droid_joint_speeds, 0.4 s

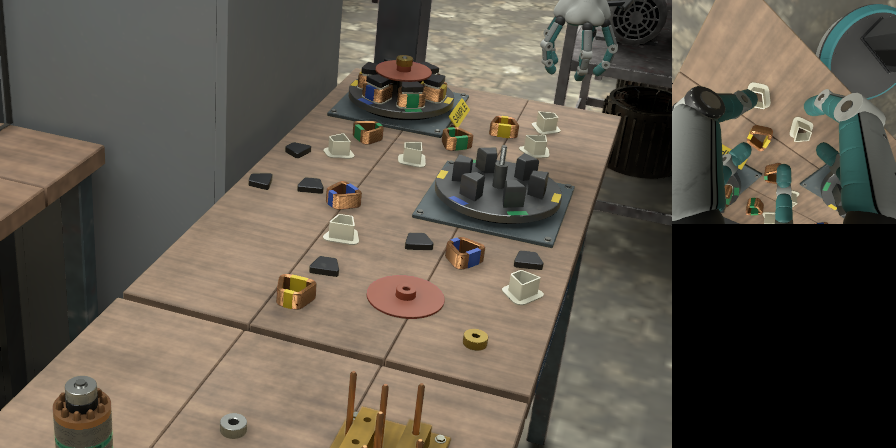R joints 51 32 108 0 41 -127, 384 -396 1018, 0 0 -100, 23 97 0, 83, tips 0 -56 147, 44 -15 147, 27 38 147, -27 38 147, -44 -15 147. Torso joints 804. Base. Camera 219 1644 1707, 26 -84 -47, -94 -32 6

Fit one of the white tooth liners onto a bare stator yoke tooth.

[0.01, 0.27, -0.19, 0.02, -0.09, 0.16, 0.64, 0.000, 0.035, -0.002, -0.017, 0.007, -0.002, -0.010, -0.015, -0.002, 0.010, -0.015, -0.002, 0.017, 0.007, -0.002, 0.000, 0.000, 0.000, 0.000]
